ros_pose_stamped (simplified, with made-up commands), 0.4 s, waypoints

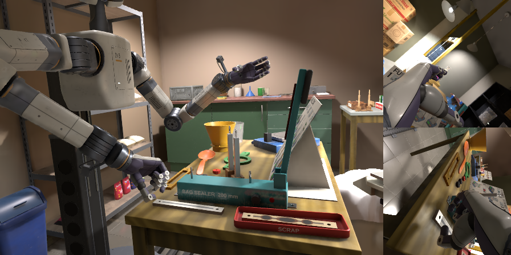R 348 -326 23, 56 -12 -82, 21 98 0, 20, tips 17 22 106, 17 71 107, 7 44 74, -10 40 66, -21 39 60. L 607 51 379, 11 -99 12, -96 -14 -22, 96, tips 15 12 123, 21 -106 124, 4 -106 125, -13 -107 122, -28 -104 102. Base. Camera 572 -985 317, -19 97 -16, 98 18 -6
right_pose: {position: {x: 0.3481, y: -0.3262, z: 0.0233}, orientation: {x: 0.103, y: 0.948, z: -0.032, w: 0.298}}
right_gripper: {position: 0.0200}
right_thumb: {thumb_x: 0.0166, thumb_y: 0.0224, thumb_z: 0.1064}
right_index: {index_x: 0.0168, index_y: 0.0712, index_z: 0.1073}
right_middle: {middle_x: 0.0065, middle_y: 0.0436, middle_z: 0.0742}
right_ring: {ring_x: -0.0096, ring_y: 0.0400, ring_z: 0.0662}
right_little: {little_x: -0.0213, little_y: 0.0386, little_z: 0.0598}
left_pose: {position: {x: 0.6066, y: 0.0508, z: 0.3789}, orientation: {x: 0.441, y: -0.494, z: 0.612, w: 0.432}}
left_gripper: {position: 0.0960}
left_thumb: {thumb_x: 0.0150, thumb_y: 0.0120, thumb_z: 0.1231}
left_index: {index_x: 0.0211, index_y: -0.1056, index_z: 0.1242}
left_middle: {middle_x: 0.0040, middle_y: -0.1062, middle_z: 0.1253}
left_ring: {ring_x: -0.0126, ring_y: -0.1069, ring_z: 0.1215}
left_little: {little_x: -0.0281, little_y: -0.1044, little_z: 0.1022}
base: {forward: 0.0000, left: 0.0000, turn_left: 0.000}

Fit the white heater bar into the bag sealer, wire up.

right_pose: {position: {x: 0.3492, y: -0.3252, z: -0.0019}, orientation: {x: 0.103, y: 0.948, z: -0.034, w: 0.298}}
right_gripper: {position: 0.0197}
right_thumb: {thumb_x: 0.0168, thumb_y: 0.0216, thumb_z: 0.1065}
right_index: {index_x: 0.0166, index_y: 0.0712, index_z: 0.1073}
right_middle: {middle_x: 0.0065, middle_y: 0.0436, middle_z: 0.0743}
right_ring: {ring_x: -0.0096, ring_y: 0.0401, ring_z: 0.0662}
right_little: {little_x: -0.0211, little_y: 0.0386, little_z: 0.0599}
left_pose: {position: {x: 0.6070, y: 0.0507, z: 0.3798}, orientation: {x: 0.442, y: -0.494, z: 0.612, w: 0.432}}
base: {forward: 0.0000, left: -0.0001, turn_left: 0.000}
